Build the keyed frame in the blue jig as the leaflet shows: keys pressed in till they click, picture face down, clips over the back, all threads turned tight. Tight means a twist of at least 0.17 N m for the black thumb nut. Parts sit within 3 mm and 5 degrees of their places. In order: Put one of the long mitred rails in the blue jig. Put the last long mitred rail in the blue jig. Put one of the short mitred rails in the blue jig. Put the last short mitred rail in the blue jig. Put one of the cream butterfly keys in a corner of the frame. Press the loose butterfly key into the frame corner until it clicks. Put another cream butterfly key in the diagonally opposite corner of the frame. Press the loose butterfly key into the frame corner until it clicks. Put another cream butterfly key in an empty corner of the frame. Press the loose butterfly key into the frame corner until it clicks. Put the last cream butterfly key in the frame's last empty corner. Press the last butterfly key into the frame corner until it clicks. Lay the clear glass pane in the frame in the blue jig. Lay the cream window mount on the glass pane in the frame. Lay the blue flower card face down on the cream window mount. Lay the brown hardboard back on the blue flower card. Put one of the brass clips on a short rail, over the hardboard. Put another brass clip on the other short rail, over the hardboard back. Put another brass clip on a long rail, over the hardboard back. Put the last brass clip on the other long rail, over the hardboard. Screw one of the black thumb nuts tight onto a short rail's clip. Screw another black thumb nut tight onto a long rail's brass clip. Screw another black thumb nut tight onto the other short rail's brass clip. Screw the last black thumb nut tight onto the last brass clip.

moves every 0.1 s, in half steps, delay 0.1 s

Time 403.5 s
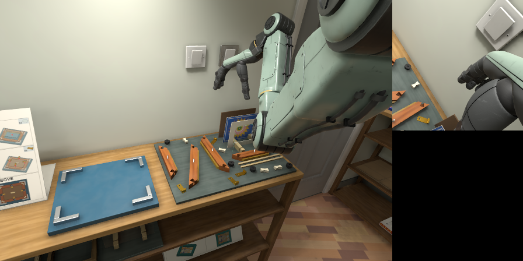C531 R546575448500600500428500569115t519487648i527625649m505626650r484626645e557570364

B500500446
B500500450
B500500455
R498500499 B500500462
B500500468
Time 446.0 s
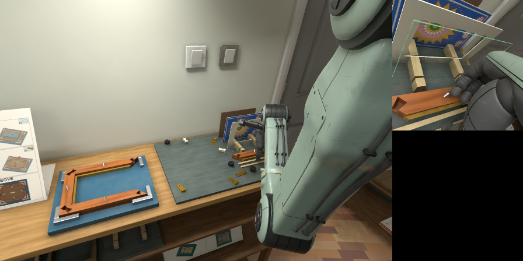C531 R574635430499600498539502592045t520524648i530588650m508588650r486548580e550595319

R493500496
R485500493
R477500491
R471500489
R463500487
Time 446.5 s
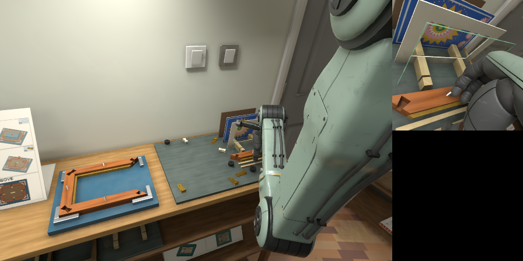C531 R570635428499600498540502592046t520524648i530589650m508588650r486548580e549595317

R460500485
R466500486
R477498491
R487500494
hold
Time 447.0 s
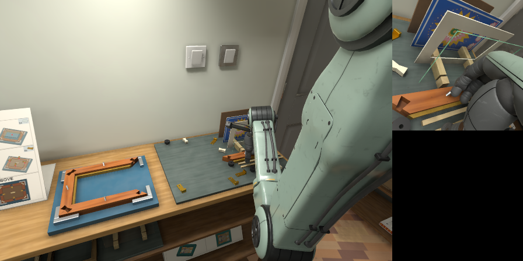C531 R562635425499600499540501592046t520524648i530589650m508588650r486548580e547596313

hold
hold
R497500501
R491500499
R479500492
R466500486
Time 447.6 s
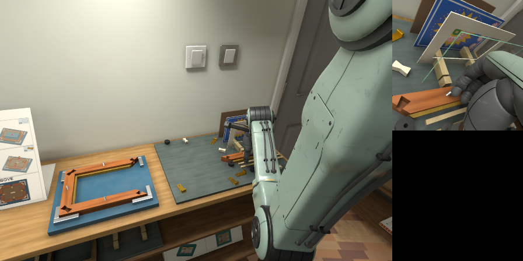C531 R560635425499600498540502592046t520524648i530589650m508588650r486548580e547596313

R458500481
R457498483
R472494488
R489492495
R500494500
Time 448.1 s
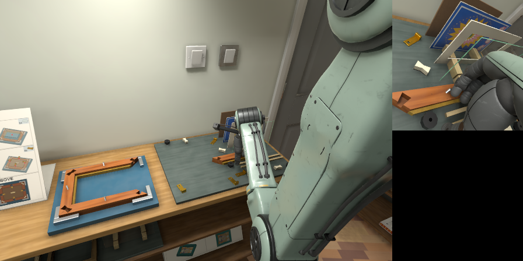C531 R551634421500600499540501592046t520524648i530589650m508588650r486548580e546596308

hold
hold
hold
R498486499
R498472499
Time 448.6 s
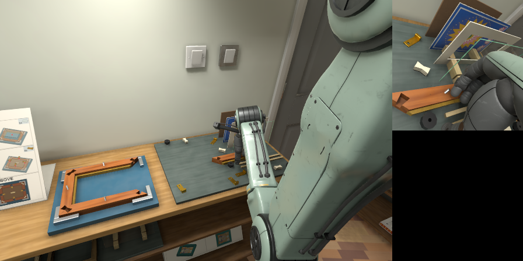C531 R551633421499600498540502592046t520524648i530589650m508588650r486548580e546596309

R501460494
R504456486
R505464480
R504478479
hold
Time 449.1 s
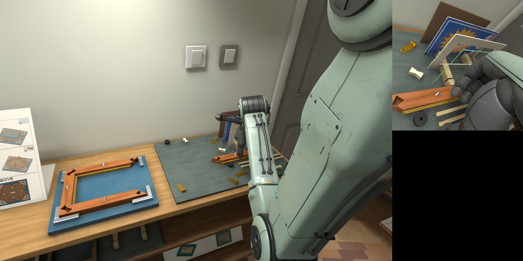C531 R552623417499600499539501592046t520524648i530589650m508588650r486548580e546596309

R501498498
hold
R500500500
R499502502
R500512519
